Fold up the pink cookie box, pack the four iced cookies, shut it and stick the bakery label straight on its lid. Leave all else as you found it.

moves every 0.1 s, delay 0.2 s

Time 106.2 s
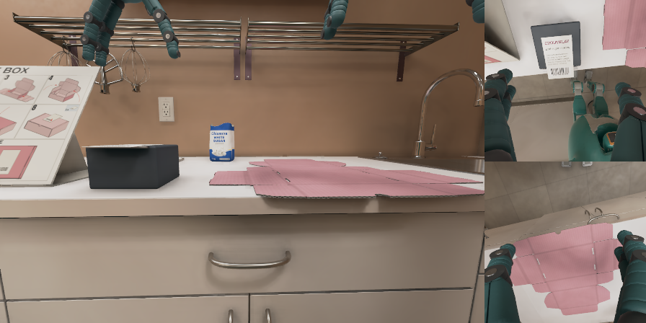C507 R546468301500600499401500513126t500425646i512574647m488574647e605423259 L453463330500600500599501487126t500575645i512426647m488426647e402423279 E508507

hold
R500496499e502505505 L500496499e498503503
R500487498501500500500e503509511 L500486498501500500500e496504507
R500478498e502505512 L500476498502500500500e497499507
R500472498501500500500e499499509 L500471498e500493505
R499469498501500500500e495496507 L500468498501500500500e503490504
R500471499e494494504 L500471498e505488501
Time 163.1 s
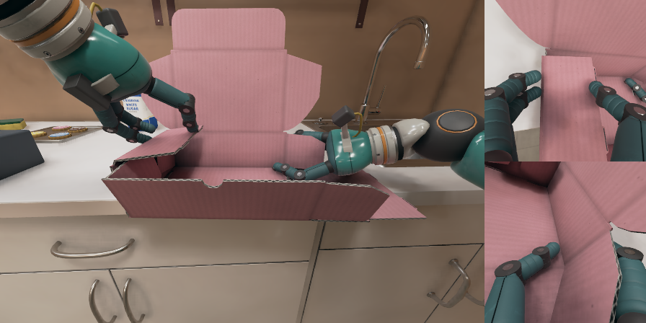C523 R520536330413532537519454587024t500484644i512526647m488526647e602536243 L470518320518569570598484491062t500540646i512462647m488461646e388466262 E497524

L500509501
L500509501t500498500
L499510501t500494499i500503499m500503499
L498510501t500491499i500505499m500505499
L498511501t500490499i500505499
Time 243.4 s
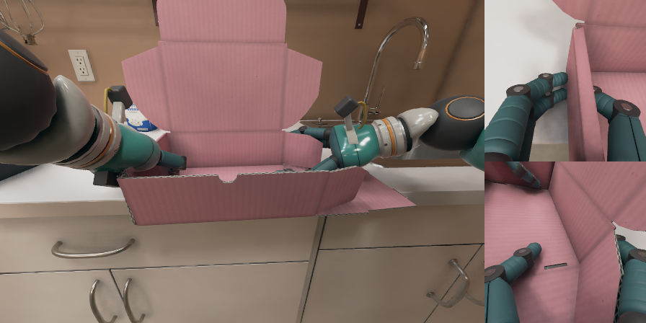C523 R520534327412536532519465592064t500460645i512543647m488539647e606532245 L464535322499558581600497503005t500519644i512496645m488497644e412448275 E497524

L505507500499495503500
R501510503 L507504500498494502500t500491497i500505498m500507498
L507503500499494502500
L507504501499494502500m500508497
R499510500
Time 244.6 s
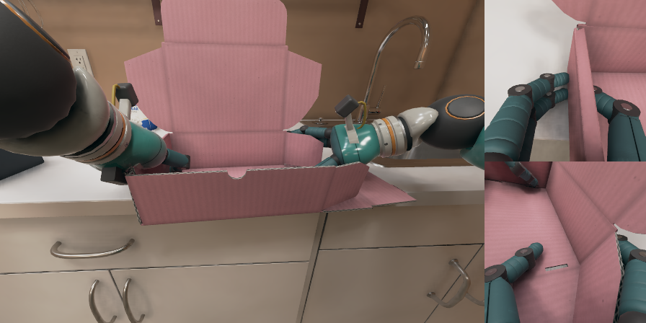C523 R520535328413537532519464592063t500463645i512546647m488540647e607531245 L465535322495561579600499507005t500520644i512498644m488498645e415447275 E497524

L500501501485504501500
L500500502482504500500
L500500502481503500500e505476492
L500499502481501500500
L501499503482500500500e508487497
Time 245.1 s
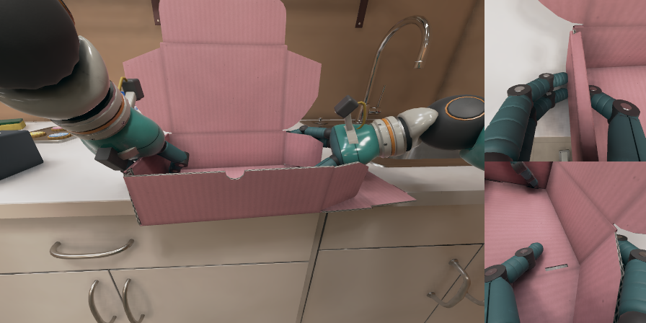C523 R520535328413537532519464591063t500463645i512546647m488539647e606532245 L464535322499577564600500501005t500520644i512497644m488498645e413438271 E497524

L501500502488500499500
hold
Lt500491497i500507498m500509496
hold
Lt500488495i500509496m500512494
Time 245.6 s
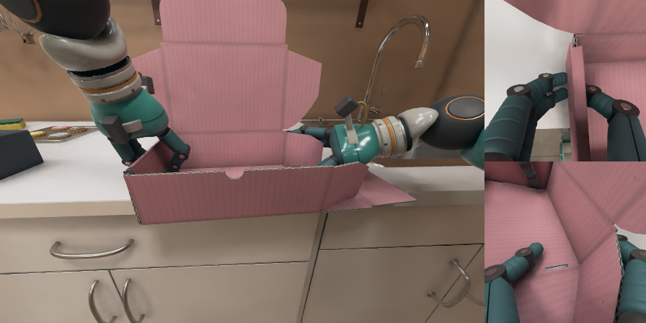C523 R520535328413537533519464591063t500463645i512546647m488540647e606532245 L464535322500588547600500500004t500519644i512497645m488498646e415434270 E497524

Lt500480491i500515492m500518490
Lt500477489i500517491m500520488
L501504500500500502500t500477489i500518491m500520488
L501507500499500504500t500477489
L500509500498500505500
L500510500498500505500m500520488
L500511500498500503500
hold
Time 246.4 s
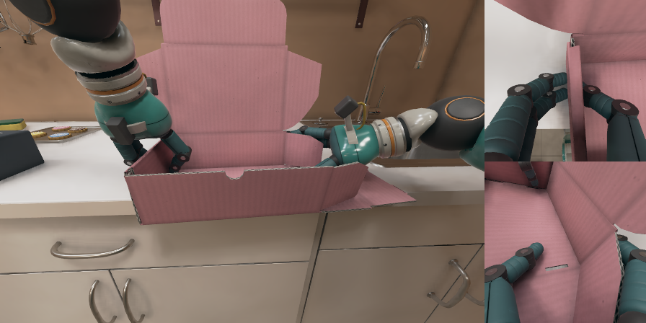C523 R520535328413536533519464591063t500463645i512546647m488540647e606532245 L465535322495588547600505500003t500518644i512497644m488499645e418434271 E497524

Lt500477489i500518491m500519489
hold
hold
L502508500498496501500
L504506500498491501500t500482492i500515494m500516492
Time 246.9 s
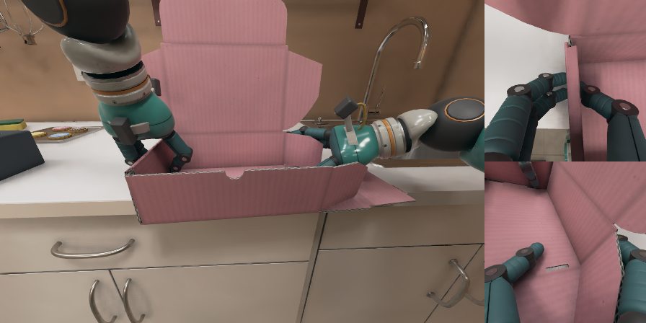C523 R520535328413536533519464591062t500464645i512546647m488540647e606532245 L465535323494588547600506501003t500518644i512496644m488499645e419434272 E497524

L504504500501490501500t500485494i500512495m500514493
L503503500504492501500t500488496i500510496m500513494
L502503499507496501500t500490496i500510496m500512494e511501503
L502503499511499502500t500491497i500509497
L502503498514500502500t500492498i500508497m500512495
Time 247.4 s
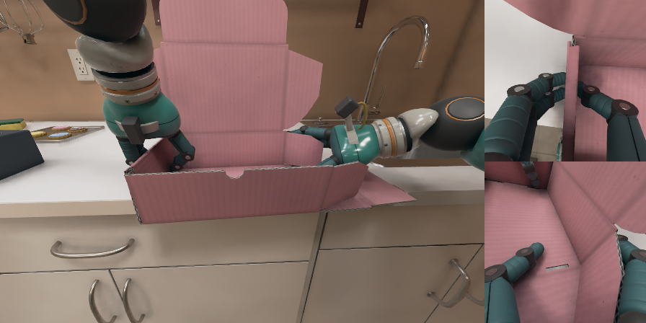C523 R520535328413536533519464591062t500464645i512546647m488540647e606532245 L465535322487587548599507514004t500517644i512496645m488496647e423433273 E497524

L502503498515501502500m500511495
L502503499510501501500t500492497
Lt500493497
hold
Li500508496
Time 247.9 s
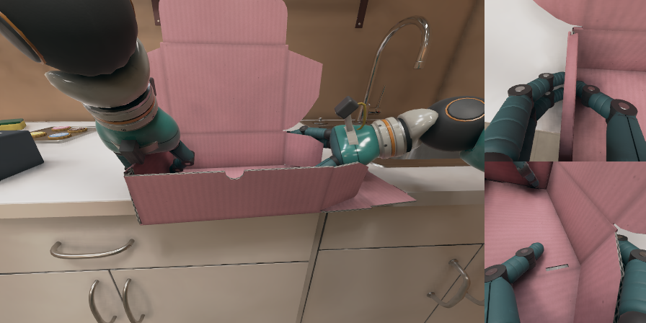C523 R520535328413536533519464591062t500463645i512546647m488540647e606532245 L465535322484575565599508515004t500517644i512495646m488496646e425436275 E497524

L502502501501500500500
L501503500504500500500m500510496
L501503500508501501500
L501503500509501501500
L501504500508501500500e507508505
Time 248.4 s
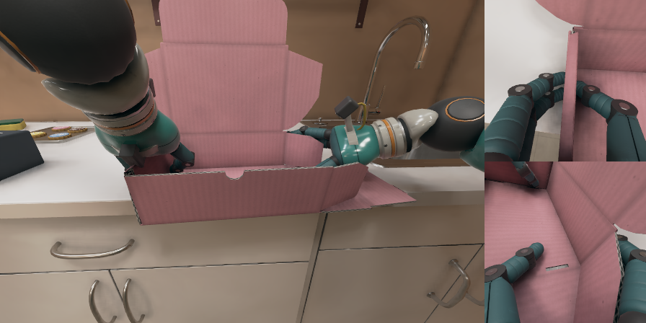C523 R520535328413536533519464591062t500463645i512545647m488540647e606532245 L465535322484571568599508515005t500518644i512495646m488496646e426437275 E497524

Le507507505
hold
hold
L501505500505500501500
hold
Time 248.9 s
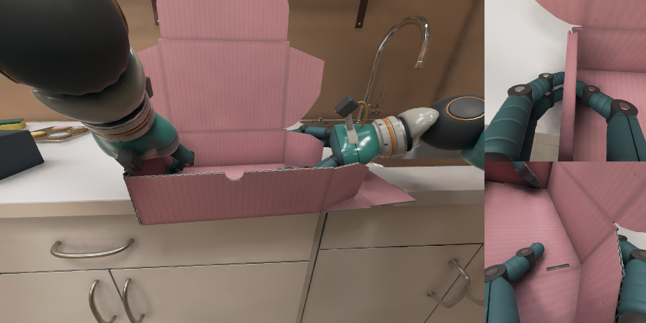C523 R520534328413536533519464591061t500464645i512545647m488540647e606532245 L466534322484569570599507515005t500518644i512495646m488496647e427437276 E497524

hold
L501507500506501501500
L501510500508501501500
L501512500508501501500i500507497m500509496
L501515500508501501500
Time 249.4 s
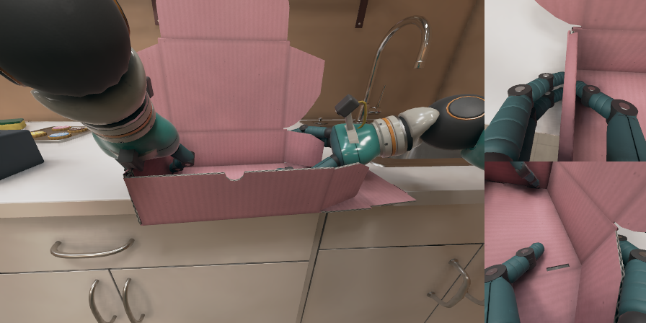C523 R520534328413536533519463591061t500464645i512545647m488540647e606532245 L466534322484568572599507515005t500517644i512495646m488496647e427437276 E497524

Lt500494498m500510496
hold
hold
hold
hold
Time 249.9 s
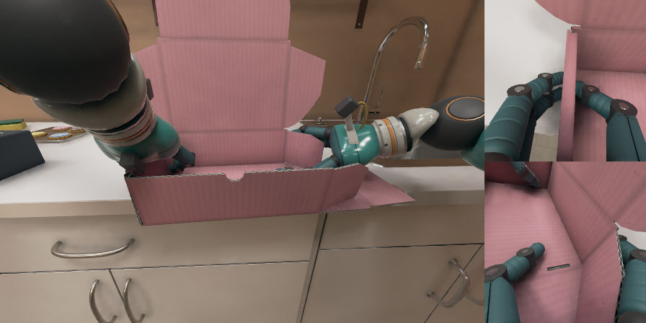C523 R520534328413536533519463591060t500465645i512544647m488540647e606532245 L466534322485568572599506515005t500517644i512494647m488495647e427438276 E497524

hold
hold
hold
R506503502498500499500 L500513500505501502500
R513497501494500502500 L500511500501502501500t500488495i500513494m500516493
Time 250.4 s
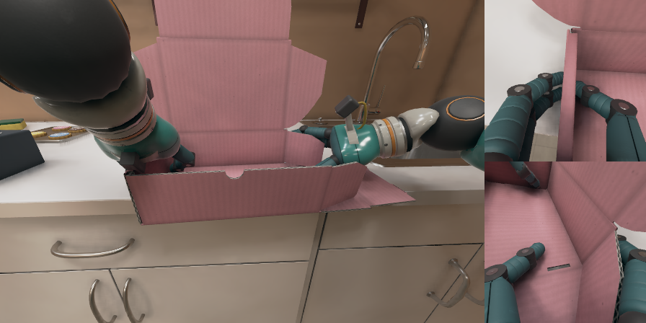C523 R520534328413536533519464591060t500465645i512544647m488540647e606532245 L466534322484568572599506515005t500517644i512494647m488495647e427438276 E497524

R521495499487501506500 L499509500499502501500t500479489i500519489m500522488
R525494496481501510500t500496500i500502500m500503500 L498507500498501501500t500478489i500519489m500522488
R526496494477501512500t500494500i500505500m500506500e504498493 L499505500497501500500t500477488i500519489m500523488
R523498492477500512500t500505500i500496500m500495500 L500504499495501499500t500477489i500519490
R508501487485495508500t500512500i500488500m500488500 L500504499
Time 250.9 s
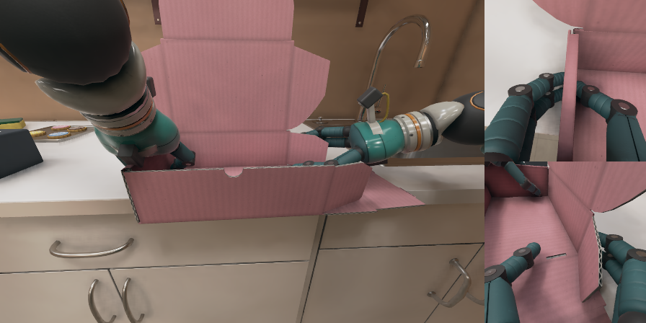C523 R530532326409532524523493597067t500457646i512541647m488541647e610530243 L466535322486573567599507512003t500517644i512496646m488497646e426436275 E497524

R491505482494491503500
R478504483t500512500i500488500m500488500
R471503488500501499500t500502499i500498499m500499499
R468502496500507499500t500508497i500494498m500494498
R467502503500511500500t500516494i500488496m500488496
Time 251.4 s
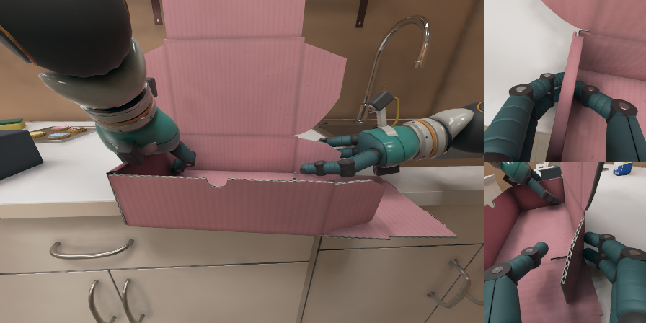C523 R525532318405529514517507598041t500471646i512529647m488529647e609532242 L466535322487575565599507511003t500517644i512498645m488496647e425435274 E497524

R472502510500511500500t500523491i500483495m500481495 Li500517491m500525486
R477502512499509501500t500517493
R482502508499505501500t500514495i500480495m500478494 Lt500479490i500519489m500525486
Rt500506500i500483496m500480495
Rt500500503i500486497m500483496
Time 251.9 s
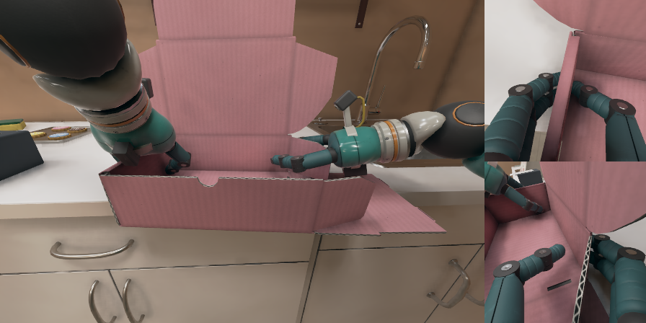C523 R515532323410529532535507593012t500494636i512522644m488525645e605534242 L464535322485575565599509512003t500514643i512495647m488494648e425435274 E497524

Rt500479509i500503502m500500501
Ri500504502m500500502
R489502497i500503502
Rm500493500
Ri500495500m500490499
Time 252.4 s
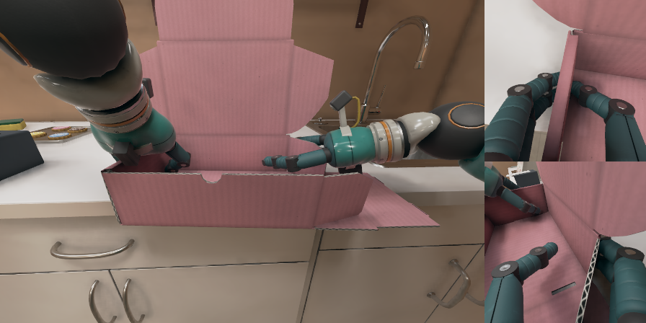C523 R514532323410529532535507593035t500478645i512528648m488531648e605534242 L464535322485575565599509512003t500514643i512494647m488493648e425435274 E497524

Ri500493499m500488498
Ri500492498m500486497 L505504500499503498500t500485492i500518491m500523489
Ri500491498m500485497 L502503500499505498500t500488495i500515493m500520491
Ri500490497m500483496 L501503499501507498500t500491496i500513494m500518492
Ri500490497m500482495 L502502499503509498500t500492496i500512494m500516493e482511499
Ri500489497m500482495 L502503500505508499500t500492496i500511495m500514494
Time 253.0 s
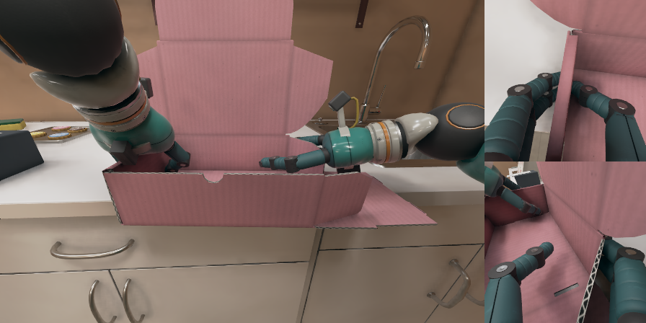C523 R514532323410529532535507593036t500476645i512528648m488530648e605534242 L464535321488575565599508508004t500515644i512494647m488494648e422435273 E497524

Ri500489497m500481494 L502504500508504499500t500493497i500510496m500513495
Ri500489497m500480494 L503506500510502499500m500511496
Ri500488496m500479493 L504508500510502499500t500493497i500509496m500510496
Rm500478493 L504509500508502499500t500494498m500512495
Ri500488496 Lt500495498
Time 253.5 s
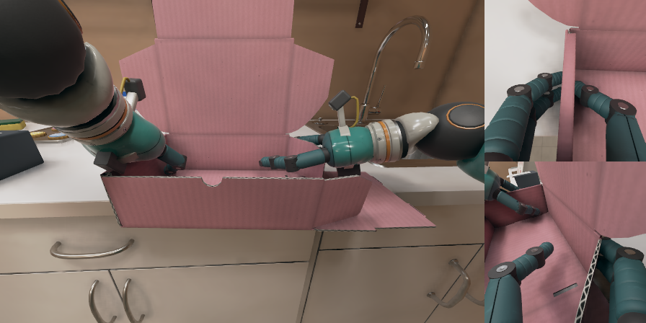C523 R514532323410528532535506593034t500476645i512526647m488529648e605535242 L464535321493567574600508502004t500516644i512494647m488495648e418440274 E497524

Rm500477492 L503511501
Ri500488496m500476491 Li500510496
Ri500487496m500475491
R498504500t500490500i500497497m500485493 L503509501506501500500t500490496i500514494m500517493
R504503502i500500497m500486493 L503508502t500483492i500519491m500522489
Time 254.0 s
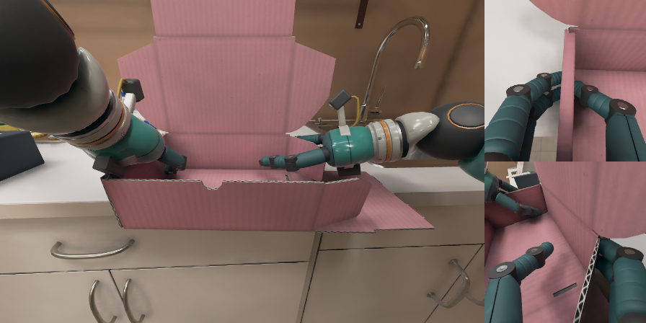C523 R514532323410529533536506593033t500476645i512525647m488528648e605534243 L464535321494567574600507501005t500515644i512493647m488494648e417440274 E497524

R510503505i500501497m500487493 L503507503506500500500
R515502507499497500500i500502499m500489494 L503506505507499500500m500522489
R517501508499496500500i500507501m500493496 L503506507507499500500i500519491
R518502508500496501500i500507502m500498498 L502507508505498501500t500482491
R519501508m500502501 L500508508504496501500
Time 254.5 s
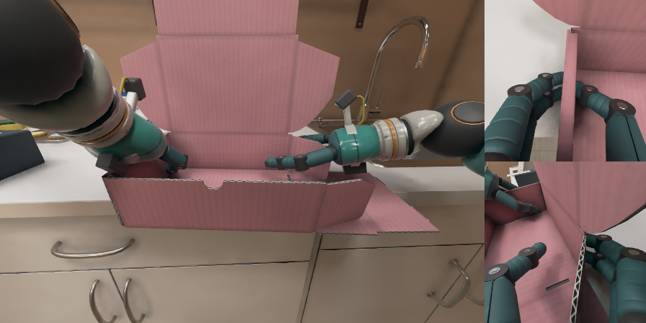C523 R519532325409530530533507594040t500466645i512526644m488520643e607533244 L465534322494566575600507502003t500516644i512495646m488496647e418441274 E497524

R519501506500498500500i500503501m500511504 L499508508505496501500
R519501505499498500500m500512505 L499509508505496501500
R517501503m500510503 L498510507
R516502502 L498511505
R515502500m500503500
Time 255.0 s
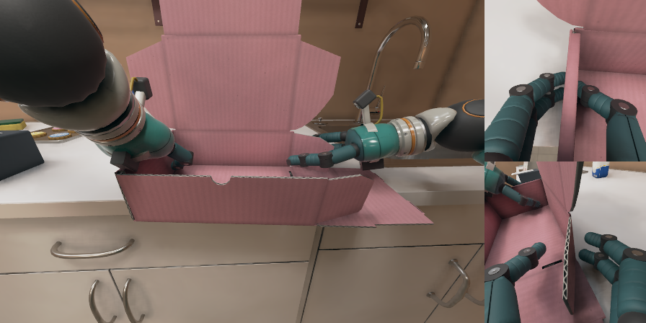C523 R528532328408529526529507595047t500466645i512532646m488529646e609531244 L466534325492566575600507505003t500517644i512496646m488497647e420441275 E497524

R511502500 L498512504505498501500
R505501501
L497511504505498501500
hold
hold
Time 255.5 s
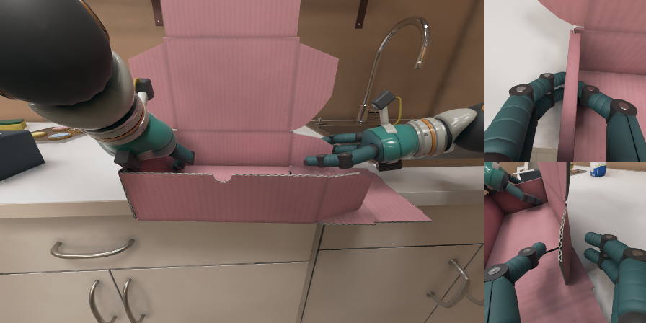C523 R534532327408529526529507595049t500466645i512533646m488533646e611530242 L466534325492567574600506505003t500517644i512496646m488496647e419441275 E497524

hold
hold
R500501503
R500501504
hold
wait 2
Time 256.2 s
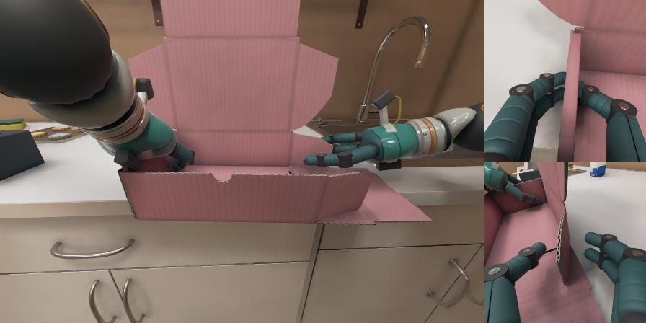C523 R534532328408529526529507595049t500466645i512533646m488533646e610530243 L466534325492567574600506506003t500517644i512496646m488497647e419441275 E497524

R504501484500504500500t500505500i500496500m500496500 L498511504505498502500t500478489i500518490m500522488
R508501468500506500500 L498512504504498502500i500519489
R505501470500503500500i500496500m500496500 L497512504503498501500
R498500482500498500500t500505500i500496500m500501500 L497512504503498501500t500477489
R492501490500495500500t500502500i500499500m500499500
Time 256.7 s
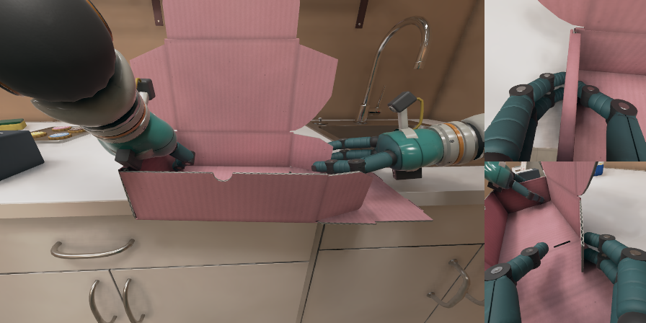C523 R535532318409529530534507594042t500471645i512530646m488530646e615531232 L466535325492568573600506505003t500517644i512497646m488497647e419441275 E497524

R488502491500494500500t500510497i500492498m500492498
R485501492500494500500
R482501493500495500500t500504499i500494499m500495500
R479501496500500500500t500499501i500498500m500500501
R476501500499506500500t500500501i500496500m500499501
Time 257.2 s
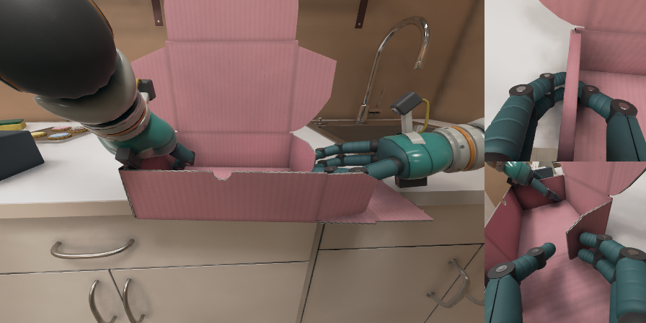C523 R529532312407529522525507597027t500480643i512525645m488523645e614532233 L466535325492569572600506505003t500517644i512497646m488497647e419441275 E497524

R475500505499509500500t500502500i500496500m500497500 L497511503505498502500
R476500509500509500500t500504499i500495499m500496499
R479501512500508500500t500495502i500502502m500501501
R482501515500507500500t500494502m500503501e486508508
R488501512500505500500i500505502e489506506
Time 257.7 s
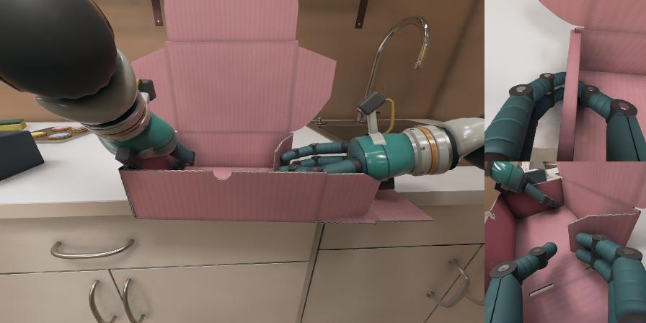C523 R517532314411529534537507592023t500481644i512521645m488521645e610535235 L466535325492569572600506505003t500517644i512497646m488497647e419441275 E497524

R495501507
hold
hold
R500501501 L500501501500500500500
Ri500502500
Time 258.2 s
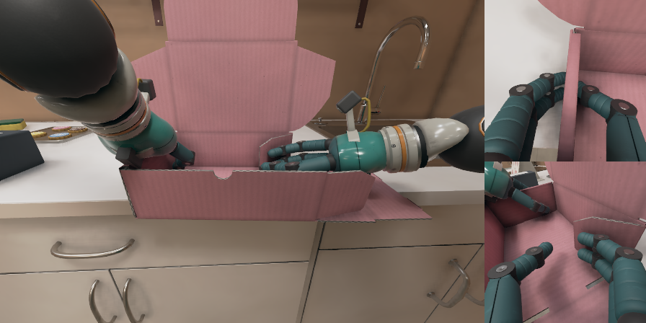C523 R514532317412529538541507591032t500475645i512524647m488524646e607536237 L466535325491569572600507506003t500517644i512497646m488497647e419441275 E497524

R500500501 L500501502
hold
hold
Lt500478490i500518490
Lt500484493i500514493m500517491
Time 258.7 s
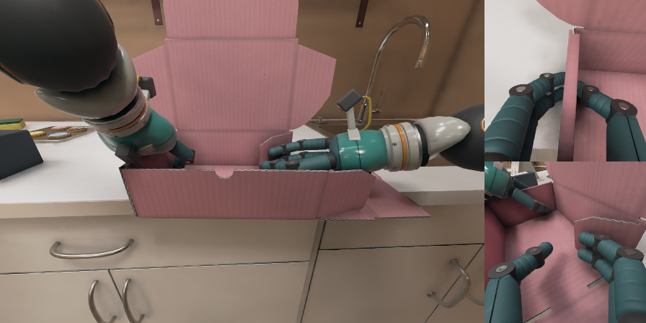C523 R514531317412529538541507591032t500475645i512525647m488524646e607536237 L466534325492570571600507505003t500517644i512496646m488497647e419440274 E497524

R497503504500502500500 L498507500503499501500t500482492i500515492m500518490
R494503507500504500500 L496512501506498501500t500479490i500517490m500520489
R494503507 L495513501505498501500t500477488i500519489m500522487
hold
Ri500500501
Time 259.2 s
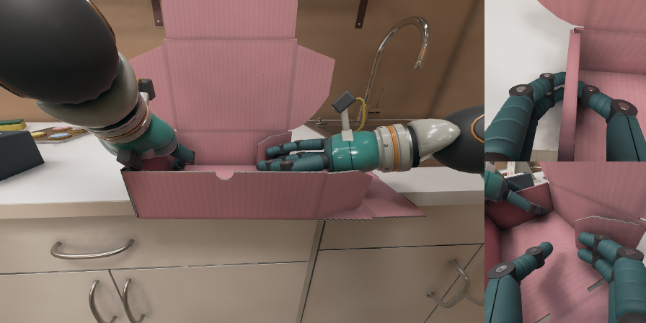C523 R512532319413529541544507589032t500475645i512525647m488524646e605537238 L465535326490567574600507507003t500517644i512497646m488497647e420442275 E497524

Lt500477489
L496513501
R500499501500501500500
hold
Ri500500499
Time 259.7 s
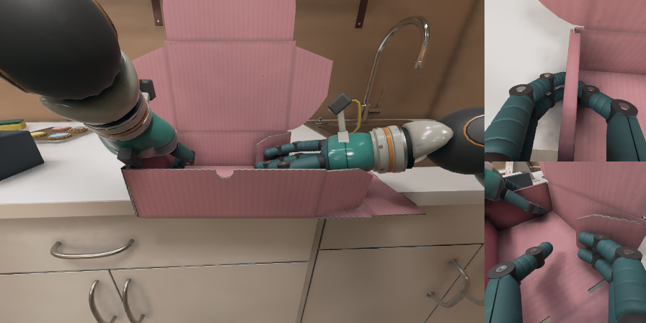C523 R512532319414529541545507589032t500475645i512524647m488524646e605537238 L465535326490569572600506507003t500517644i512497646m488497647e419441275 E497524

hold
hold
hold
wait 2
R499500506500498500500i500502500
R501500509500496500500
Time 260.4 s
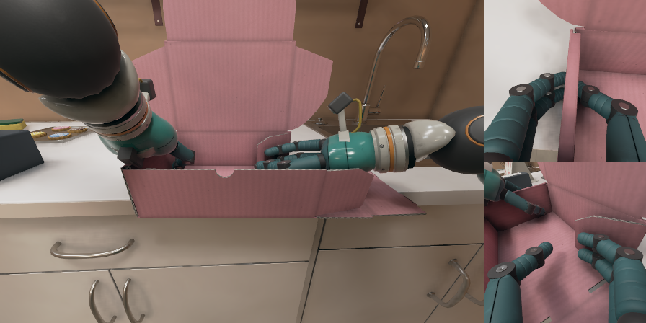C523 R512532319414529541545507589031t500475645i512523646m488524646e605537238 L465535326490569572600506507003t500517644i512497646m488497647e419441275 E497524

R513500498500492500500i500502501
R526501485500489499500
R534501485500486499500
R538501493500486500500t500495500i500505500m500504500
R544501499500491501500t500492500i500507500m500508500
